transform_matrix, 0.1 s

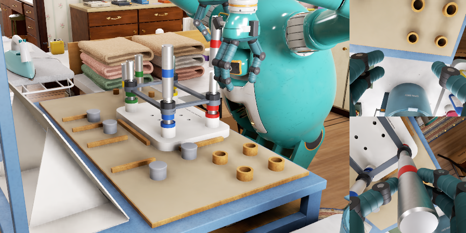R 307 121 301, -5 3 -100, -87 49 5, 20, tips 0 -18 144, 12 19 145, -12 20 146. L 420 375 255, -1 0 -100, -100 -9 1, 60, tips 0 39 145, 12 -38 147, -12 -38 147. Base. Camera 1012 1100 516, -47 -81 -35, -86 51 0
right matrix: -0.494 -0.868 -0.047 0.307 -0.870 0.493 0.026 0.121 0.001 0.054 -0.999 0.301; gripper: 0.020; thumb: 0.000 -0.018 0.144; index: 0.012 0.019 0.145; middle: -0.012 0.020 0.146
left matrix: 0.086 -0.996 -0.011 0.420 -0.996 -0.086 0.001 0.375 -0.001 0.011 -1.000 0.255; gripper: 0.060; thumb: 0.000 0.039 0.145; index: 0.012 -0.038 0.147; middle: -0.012 -0.038 0.147
base: 0.000 0.000 0.000

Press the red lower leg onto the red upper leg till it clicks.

right matrix: -0.493 -0.869 -0.047 0.307 -0.870 0.492 0.030 0.121 -0.003 0.056 -0.998 0.301; gripper: 0.005; thumb: 0.000 0.016 0.125; index: 0.012 -0.010 0.132; middle: -0.012 -0.011 0.131
left matrix: 0.088 -0.996 -0.011 0.419 -0.996 -0.088 0.001 0.375 -0.002 0.011 -1.000 0.255; thumb: 0.000 0.040 0.145
